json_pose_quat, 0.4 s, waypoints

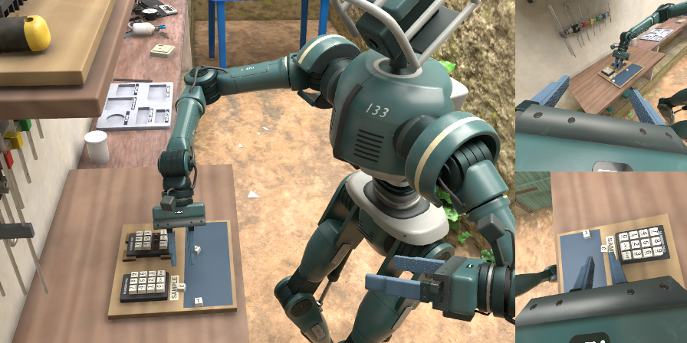R 524 -24 76, 18 54 -82, 94 -33 0, 26. L 355 388 357, 52 -80 -30, -82 -37 -44, 110. Base. Camera 766 733 900, -39 -70 -60, -88 47 3
{"right": {"position": [0.524, -0.024, 0.076], "rotation": [0.172, -0.778, -0.554, -0.241], "gripper": 0.026}, "left": {"position": [0.355, 0.388, 0.357], "rotation": [0.150, 0.600, -0.540, 0.571], "gripper": 0.110}, "base": [0.000, 0.000, 0.000]}

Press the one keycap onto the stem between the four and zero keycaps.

{"right": {"position": [0.524, 0.054, 0.068], "rotation": [0.222, -0.749, -0.547, -0.300]}}
